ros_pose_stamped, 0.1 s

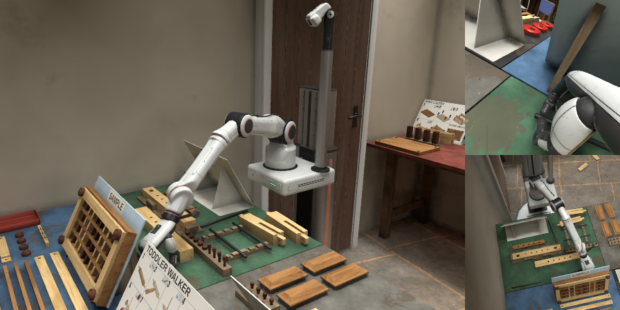R 849 346 760, -2 26 -97, 99 11 1, 0, tips 25 53 154, 26 78 156, 10 64 89, -14 61 79, -31 59 72. Base. Camera 1350 1583 1595, -52 -81 -29, -84 54 0
pose: {position: {x: 0.8493, y: 0.3463, z: 0.7604}, orientation: {x: -0.662, y: -0.739, z: -0.091, w: 0.093}}
gripper: {position: 0.0000}
thumb: {thumb_x: 0.0247, thumb_y: 0.0527, thumb_z: 0.1540}
index: {index_x: 0.0261, index_y: 0.0781, index_z: 0.1565}
middle: {middle_x: 0.0095, middle_y: 0.0642, middle_z: 0.0888}
ring: {ring_x: -0.0143, ring_y: 0.0614, ring_z: 0.0794}
little: {little_x: -0.0312, little_y: 0.0593, little_z: 0.0722}
base: {forward: 0.0000, left: 0.0000, turn_left: 0.000}

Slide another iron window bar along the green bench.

pose: {position: {x: 0.8482, y: 0.3942, z: 0.7602}, orientation: {x: -0.666, y: -0.734, z: -0.093, w: 0.093}}
thumb: {thumb_x: 0.0257, thumb_y: 0.0599, thumb_z: 0.1508}
index: {index_x: 0.0280, index_y: 0.0701, index_z: 0.1535}
middle: {middle_x: 0.0095, middle_y: 0.0635, middle_z: 0.0895}
ring: {ring_x: -0.0145, ring_y: 0.0619, ring_z: 0.0791}
little: {little_x: -0.0306, little_y: 0.0593, little_z: 0.0724}
base: {forward: 0.0001, left: 0.0000, turn_left: 0.000}
